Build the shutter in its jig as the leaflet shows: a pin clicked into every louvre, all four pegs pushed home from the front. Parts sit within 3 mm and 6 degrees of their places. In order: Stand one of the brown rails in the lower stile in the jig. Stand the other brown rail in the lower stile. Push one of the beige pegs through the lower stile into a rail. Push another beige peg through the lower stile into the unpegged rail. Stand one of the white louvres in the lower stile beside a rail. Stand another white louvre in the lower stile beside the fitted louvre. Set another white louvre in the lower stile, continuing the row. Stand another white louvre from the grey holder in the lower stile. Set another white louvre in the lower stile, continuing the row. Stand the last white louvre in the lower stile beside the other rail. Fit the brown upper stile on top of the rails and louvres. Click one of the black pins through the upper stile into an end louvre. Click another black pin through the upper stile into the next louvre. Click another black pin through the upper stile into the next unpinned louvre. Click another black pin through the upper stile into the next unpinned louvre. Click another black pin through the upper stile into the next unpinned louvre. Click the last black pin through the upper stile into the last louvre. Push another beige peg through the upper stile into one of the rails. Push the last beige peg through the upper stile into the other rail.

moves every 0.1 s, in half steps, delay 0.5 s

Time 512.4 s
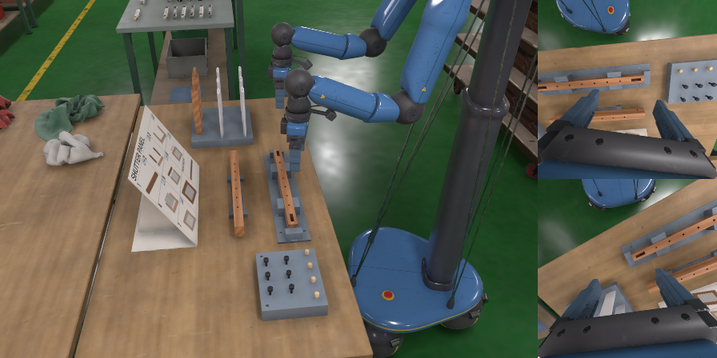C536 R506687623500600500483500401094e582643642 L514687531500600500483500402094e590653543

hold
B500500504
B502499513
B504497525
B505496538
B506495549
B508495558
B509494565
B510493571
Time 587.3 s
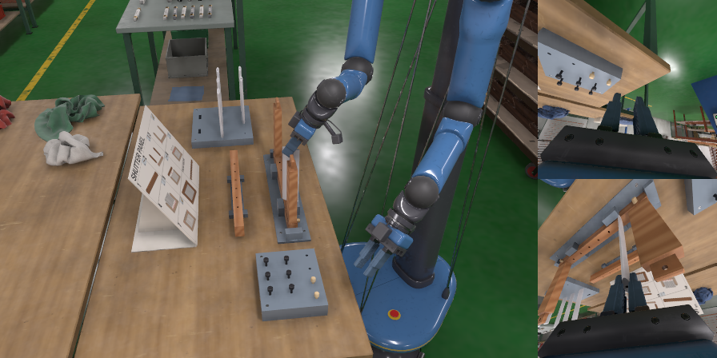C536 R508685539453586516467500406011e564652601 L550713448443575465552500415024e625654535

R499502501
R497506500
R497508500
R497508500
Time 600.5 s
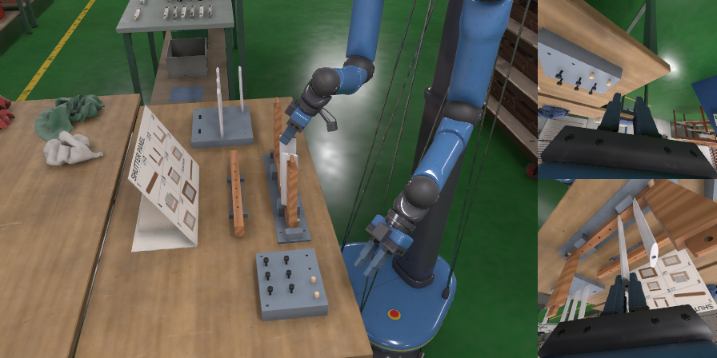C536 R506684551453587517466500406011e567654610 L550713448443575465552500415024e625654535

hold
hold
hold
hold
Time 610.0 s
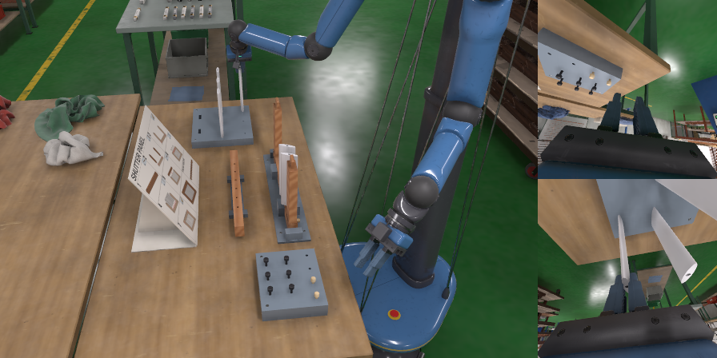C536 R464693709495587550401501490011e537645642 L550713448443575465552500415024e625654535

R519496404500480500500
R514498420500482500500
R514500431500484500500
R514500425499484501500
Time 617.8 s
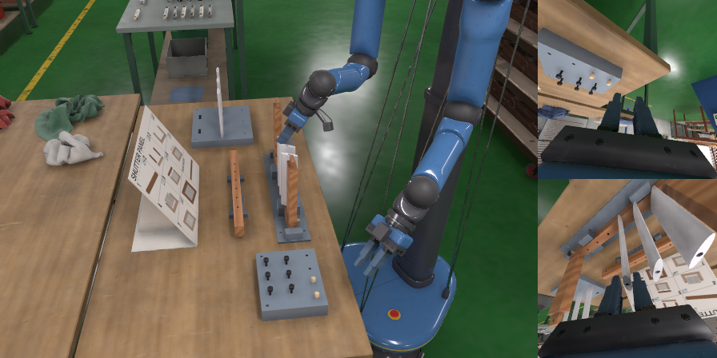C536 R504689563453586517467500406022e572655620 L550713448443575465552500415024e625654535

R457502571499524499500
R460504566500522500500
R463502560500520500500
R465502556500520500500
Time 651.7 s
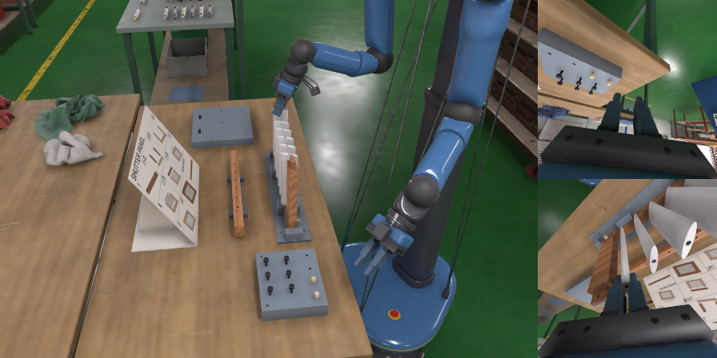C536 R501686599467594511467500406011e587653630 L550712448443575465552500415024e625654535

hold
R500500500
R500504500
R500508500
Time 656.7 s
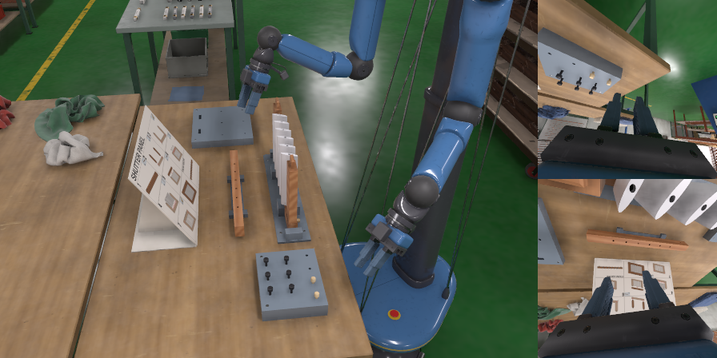C536 R475679591465590475547493412052e568654621 L550712448443575465552500415024e625654535

R488534481497476503500
R488538479497474503500
R489542474497470503500
R492540477498474504500
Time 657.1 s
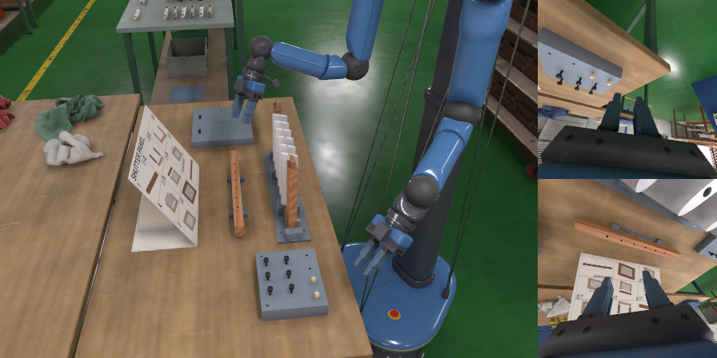C536 R471686587469589466564493423052e565654621 L550712448443575465552500415024e625654535

R495534480498478504500
R495538477496474504500
R495542472496470504500
R498540474497472503500
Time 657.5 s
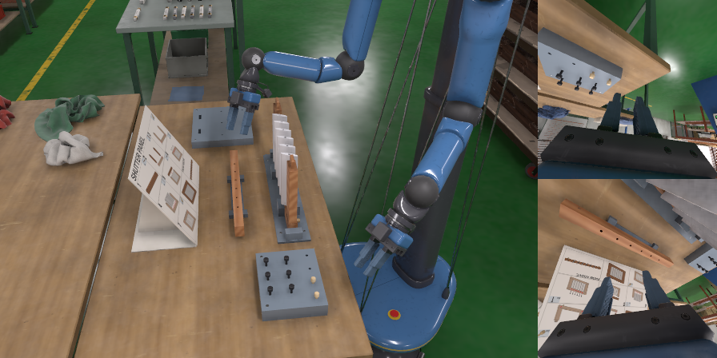C536 R468695582475587458578493438052e560654620 L550712448443575465552500415024e625654535

R498534477497476503500
R499534476497476503500
R501534475497474503500
R505536470496470504500
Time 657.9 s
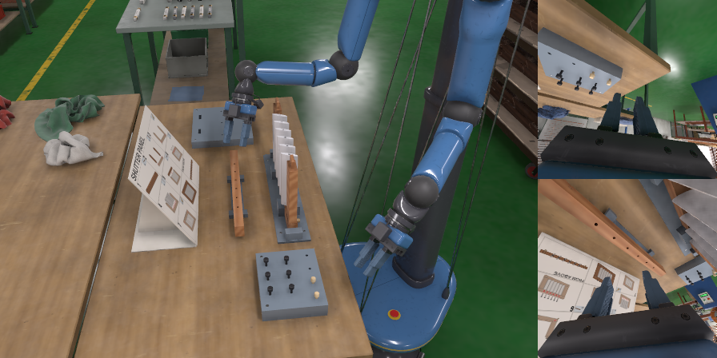C536 R466704577482586452589494455052e555653619 L550712448443575465552500415024e625654535

R505540468497468506500
R506536469497468506500
R506530472497470503500
R505522482497480503500
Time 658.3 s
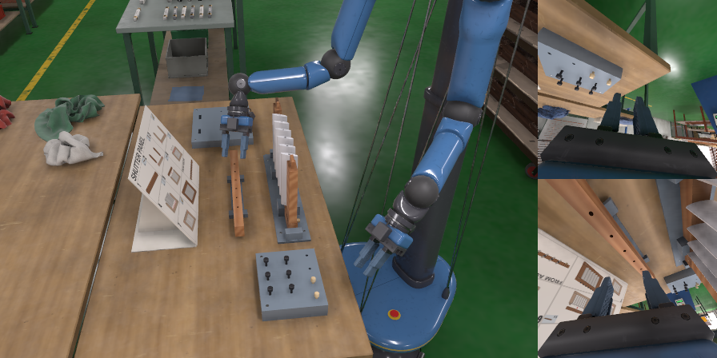C536 R465712571490584447597495475052e549651618 L550712448443575465552500415024e625654535

R503512489499488501500
R503506494
hold
hold
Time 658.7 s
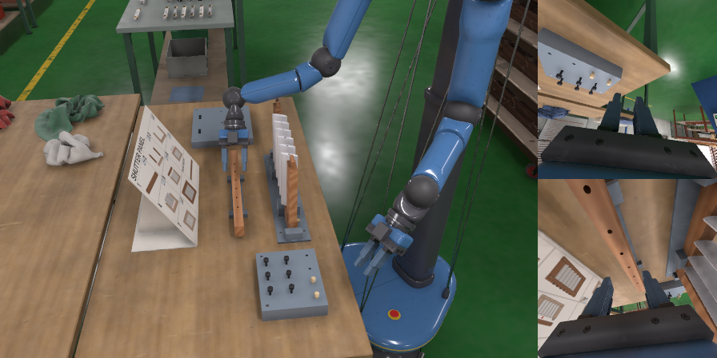C536 R466721564501582443600498499052e540648615 L550712448443575465552500415024e625654535

hold
hold
hold
hold
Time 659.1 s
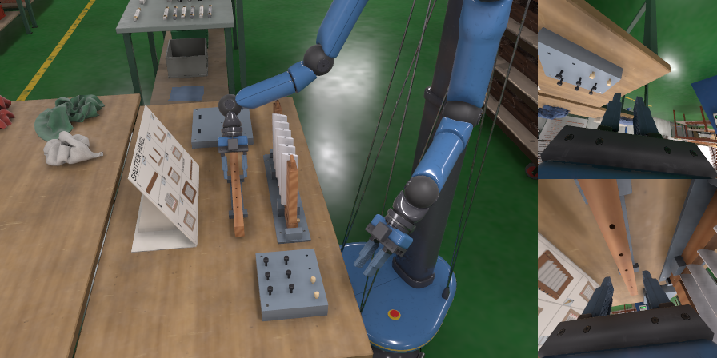C536 R467724561506582443600499510052e535646613 L550713448443575465552500415024e625654535

R500510500
R500522497500498503500
R499534496
R497540497
R497536500
R499526501
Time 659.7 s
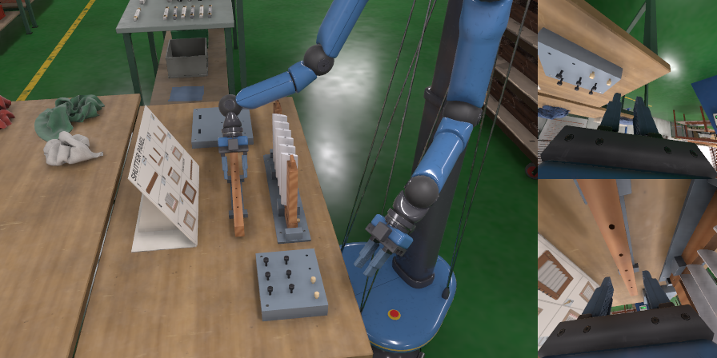C536 R467724561506582443600499510052e535646613 L550712448443575465552500415024e625654535

R501512501
R500502500
hold
R500500500500500500461
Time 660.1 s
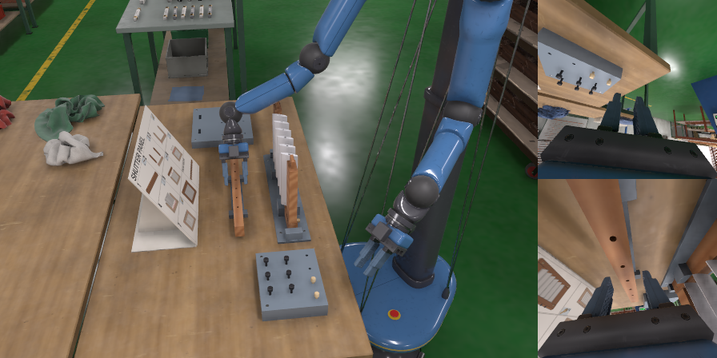C536 R467731560506582443599500510052e530643611 L550712448443575465552500415024e625654535

hold
hold
R500498500
hold
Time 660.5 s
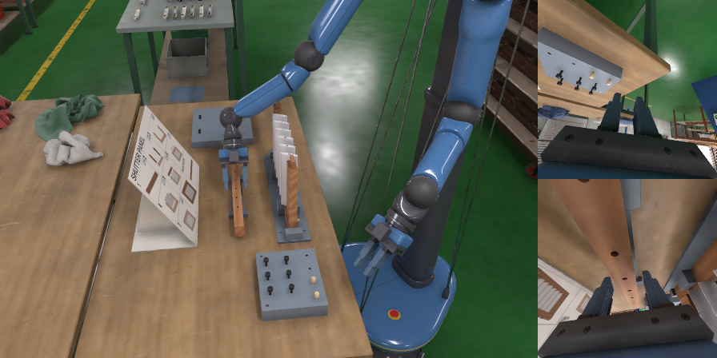C536 R467735560506582443599500510052e527641611 L550712448443575465552500415024e625654535

hold
hold
hold
hold
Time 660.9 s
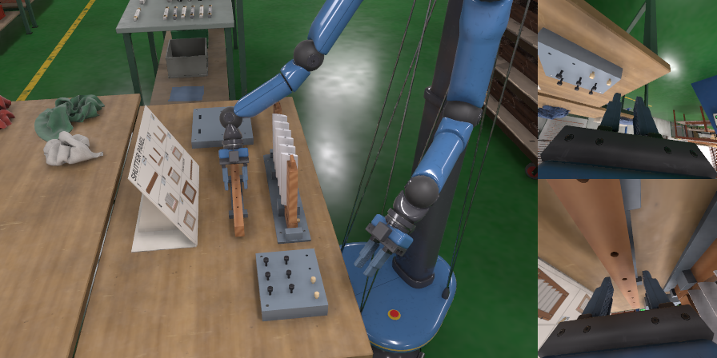C536 R467735560506582443599500510052e527641610 L550712448443575465552500415024e625654535

hold
R501488501 L509500489501496499506
R500472500 L520500475503490497500
R501450499 L532500461504484496500
R506434500 L541500453504480496500
R516434502 L546498450504478496500
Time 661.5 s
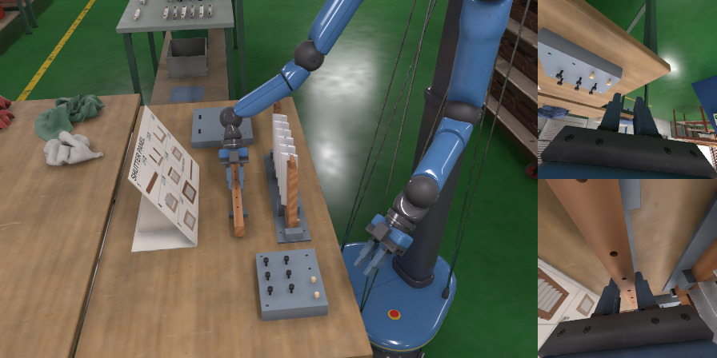C536 R467735560506582443599500510028e527641611 L550712448443575465552500415024e625654535

R524442502 L546496453506478494500
R530444502 L546498456506480494500
R531444503 L546498456504480496500
R531444503 L548498457504480496500
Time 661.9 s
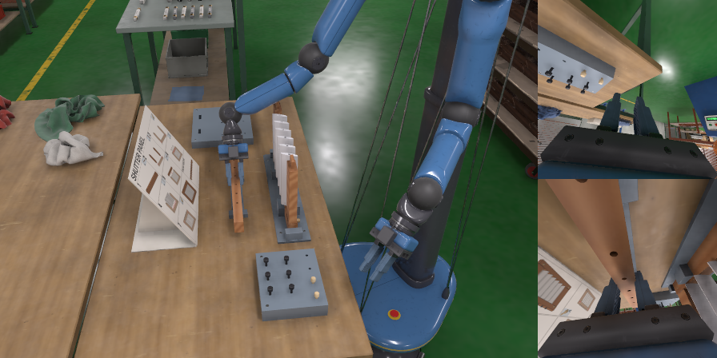C536 R467729560506582443599500510028e533645612 L554713443447576463558500418031e624654533

R530442502 L549496459504478496500
R527444502 L549496459504478496500
R527446502 L549498459506480494500
R527444502 L549498456506480494500
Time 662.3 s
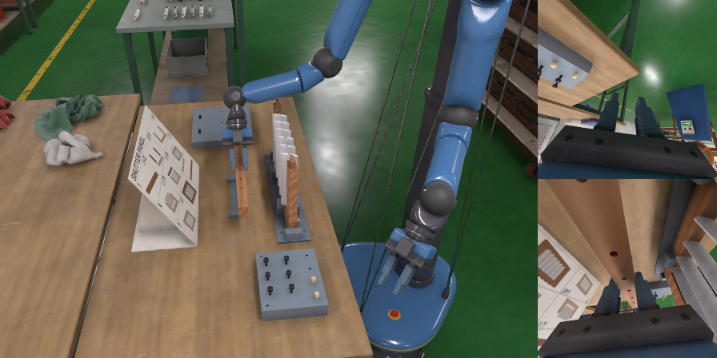C536 R471715561505582443599500510028e544649615 L564712432456580458570501429030e621654530

R527440502 L548496457504480496500
R527438502 L548496454504478496500
R530440502 L548498454506478494500
R531442503 L539498463504482496500
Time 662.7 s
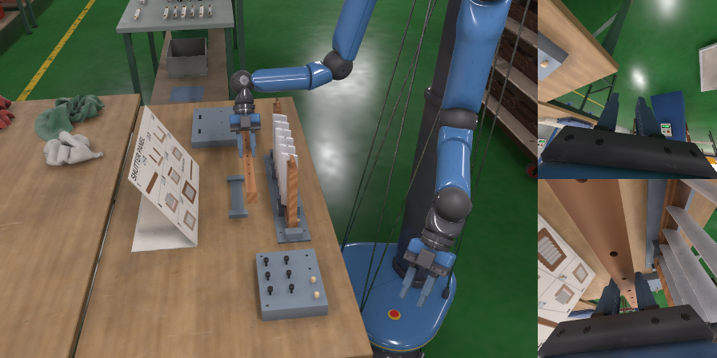C536 R478703562505582443599500510028e552652617 L574712423465582455581502441030e619655525

R531446503 L527498474503488497500
R531450503500500500500 L516498488
R532452505
R538456505
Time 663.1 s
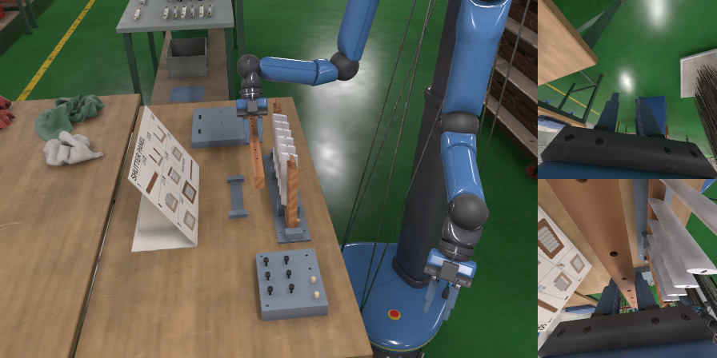C536 R484690562505582443599500510028e557653618 L585711413475585454589501454030e617654518

R544462505
R555470505
R561482506 L500500500
R542500504
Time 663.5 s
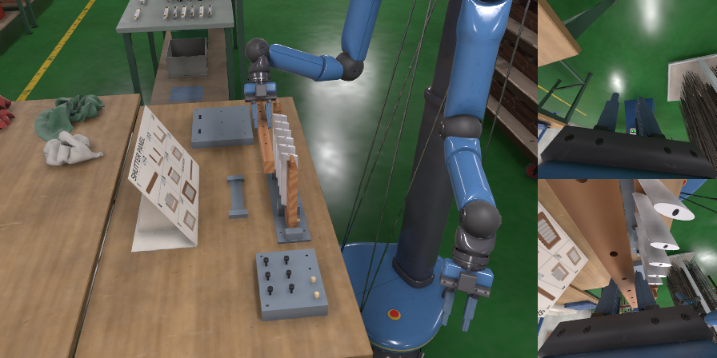C536 R491678563505582443599501510028e561654619 L591711407481587454593500463030e617654512

R518512502
R504512502
hold
hold
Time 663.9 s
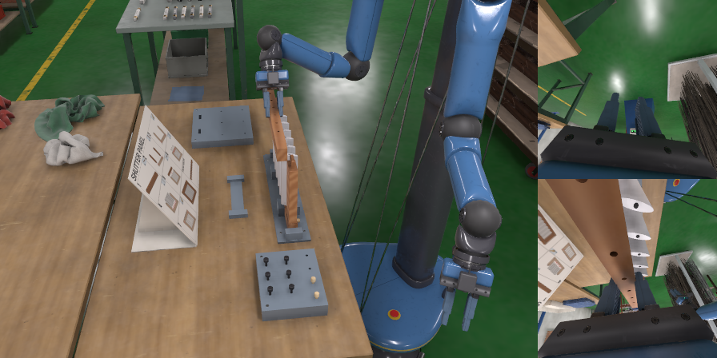C536 R501670564505582443600501510028e567654620 L591711407481587454593500463030e617654513

hold
hold
hold
hold
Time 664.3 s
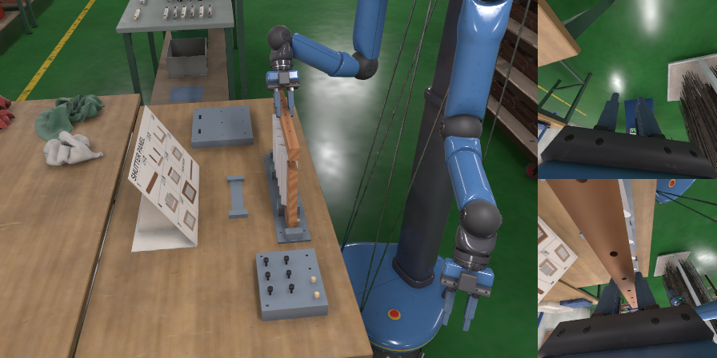C536 R507671565505582443599501510028e573655622 L592711407481587454593500463030e617654513

hold
R500500500
R500504500
R500508497
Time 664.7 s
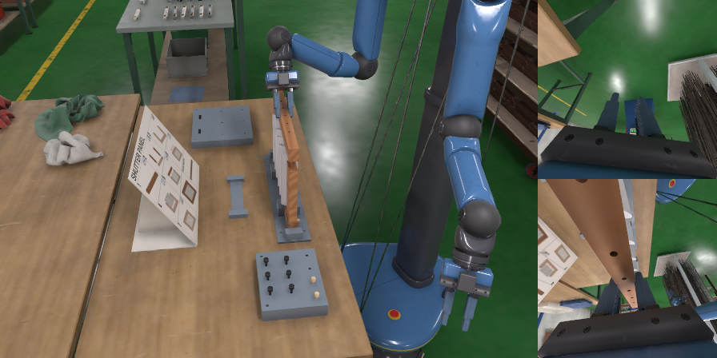C536 R507671565505582443599500510028e573655622 L591711407481587454593500463030e617654513

R500510497499500499500
R500510500
R500508503
R501510501
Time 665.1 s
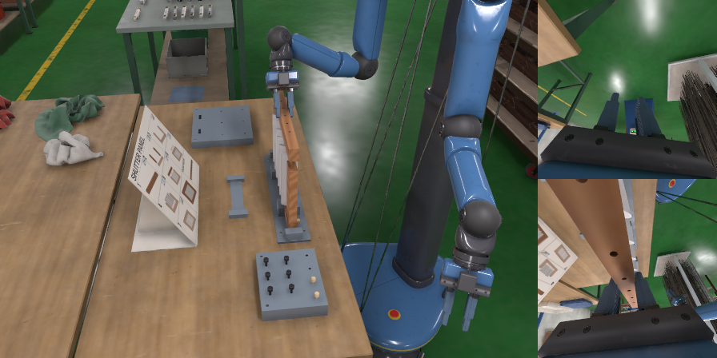C536 R507671565505582443599500510028e573655622 L591711407481587454593500463030e617654513

R500510500
R500510500
R500510500
R501510501
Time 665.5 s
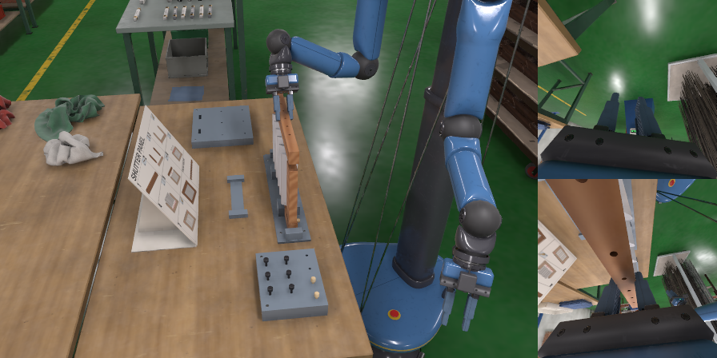C536 R506674564506582443599500510028e573655623 L591711407481587454593500463030e617654513

R501508501
R500510500
R500510500
R501510501
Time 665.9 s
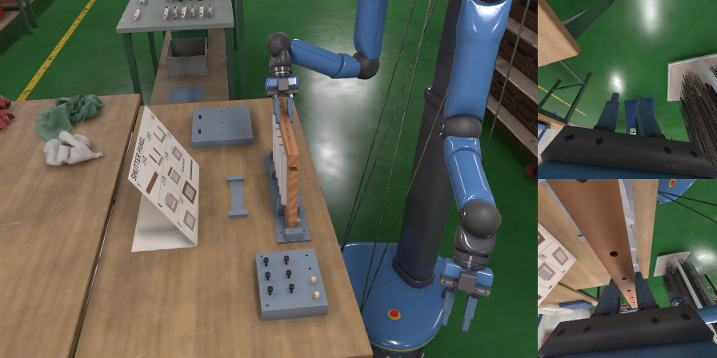C536 R506676565506582443599500510028e574655623 L591711407481587454593500463030e617654513

R501508501
R500508500
R500510500
R500498500
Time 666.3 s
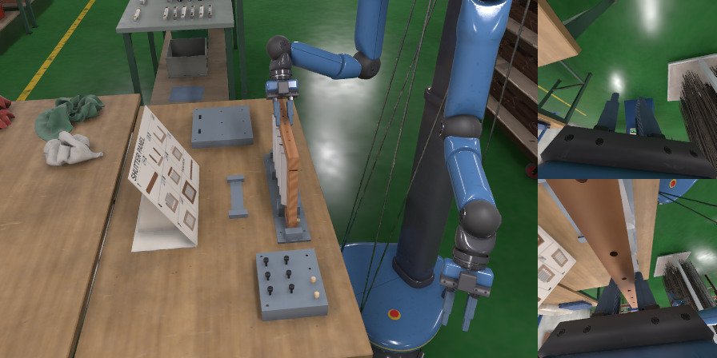C536 R506679565506582443599500510028e575655623 L591711407481587454593500463030e617654513

hold
R500500500500500500500
hold
hold
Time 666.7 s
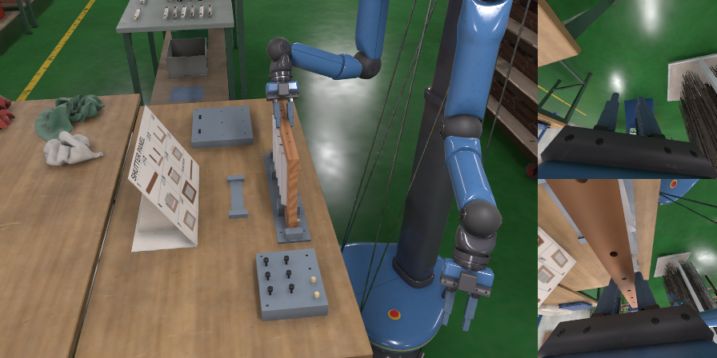C536 R507679565506582443599500510028e575654623 L592711407481587454593500463030e617654513

hold
R500500500500500500517
hold
hold
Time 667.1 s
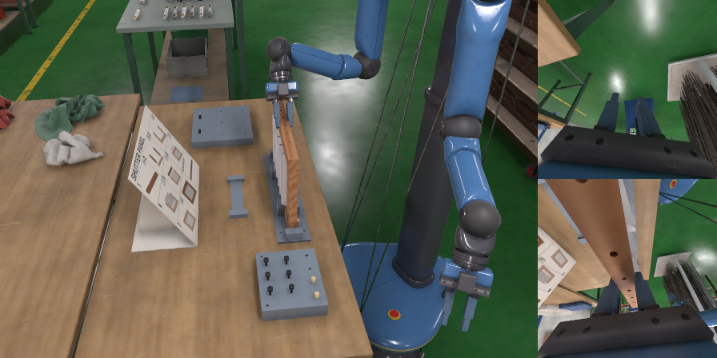C536 R506679565506582443599500510028e575655623 L591711407481587454593500463030e617654513

hold
hold
hold
hold
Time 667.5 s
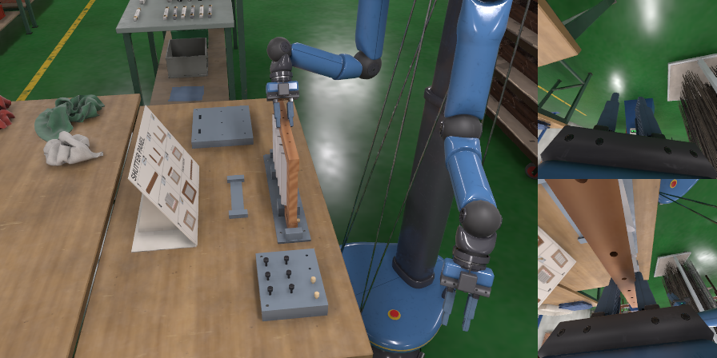C536 R507679565506582443599500510028e576655623 L592711407481587454593500463030e617654513

hold
R500488500
R500476500
R500458500
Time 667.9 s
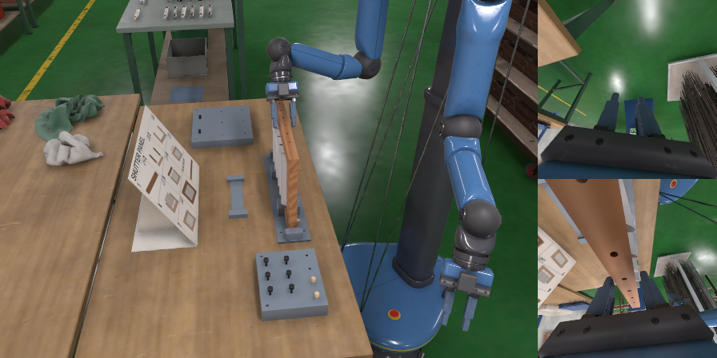C536 R507680565506582443599500510045e576655623 L591711407481587454593500463030e617654513

R500444503
R497444514490500498500
R497452525482500498500
R498468535477500497500
R498482535477500497500
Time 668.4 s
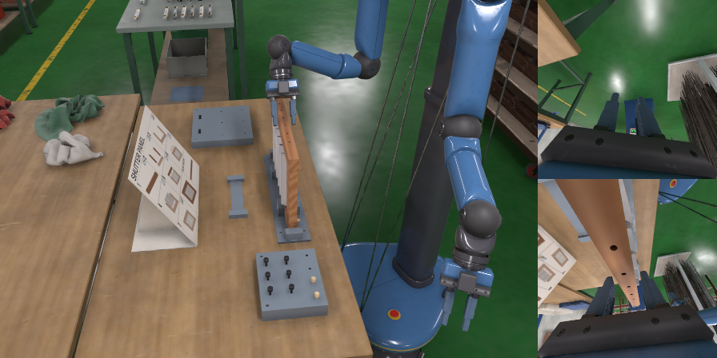C536 R507677565506582443599500510045e575655623 L591711407481587454593500463030e617654513

R498490527482500498500
R498494516489500500500
R498498507
hold
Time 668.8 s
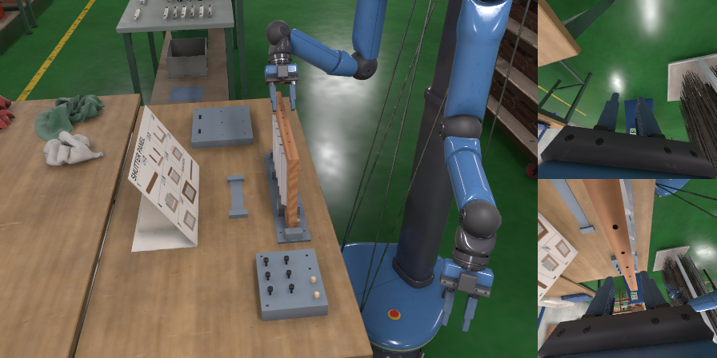C536 R506665567506578437600500510045e572655622 L591711407481587454593500463030e617654513

hold
hold
hold
B499500494
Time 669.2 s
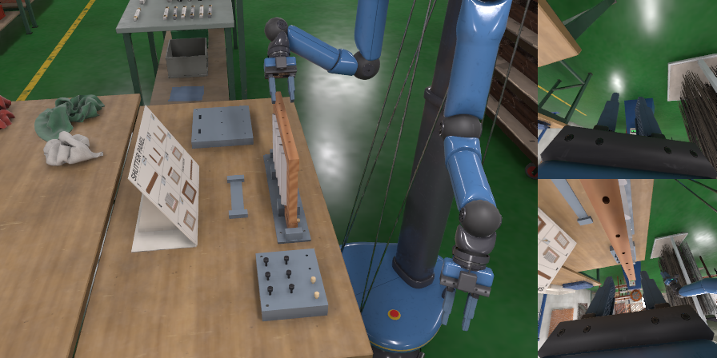C536 R506662574507568427600500510045e574655623 L591711407481587454593500463030e617654513

B496499483
B493498472
B490498462
B488498451
